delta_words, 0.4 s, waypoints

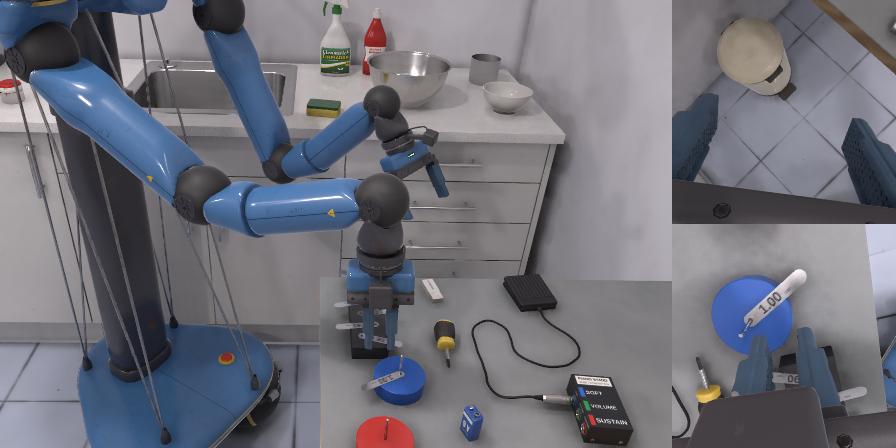R 88 608 665, 5 99 -13, -100 6 6, 22. L 207 599 1071, 45 85 -27, -78 22 -59, 94. Camera 1545, 2 52 85, 100 -4 0

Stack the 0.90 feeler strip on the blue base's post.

R right 9 away 22 tipaway 1 ccw 26 tipleft 1 L right 0
